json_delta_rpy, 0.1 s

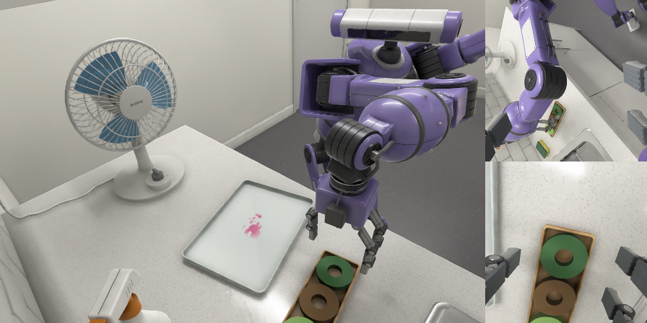R 558 -443 87, 0 0 -100, 80 60 0, 106. L 512 52 428, -37 -55 -75, 14 76 -63, 128. Camera 910 -714 618, -79 19 -58, 30 95 -10

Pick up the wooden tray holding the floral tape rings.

{"right": {"position": {"x": 1.5, "y": -0.9, "z": -13.0}}}
